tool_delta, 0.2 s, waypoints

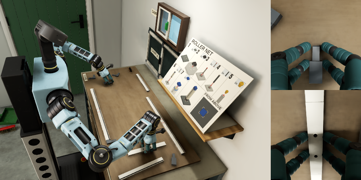R 116 911 699, 0 100 0, 34 0 -94, 23, tips 19 -20 130, 19 19 130, -19 19 130, -19 -19 130. L -151 901 1322, 44 88 16, 33 0 -94, 17, tips 19 17 131, 19 -16 131, -19 -19 132, -19 19 132. Base. Camera 937, 3 60 80, 100 -6 0

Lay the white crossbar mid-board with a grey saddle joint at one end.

R500500500500500500483t500509498i500488497m500488497r500513497 L499500501500500500491t500497498i500508496m500511495r500489495
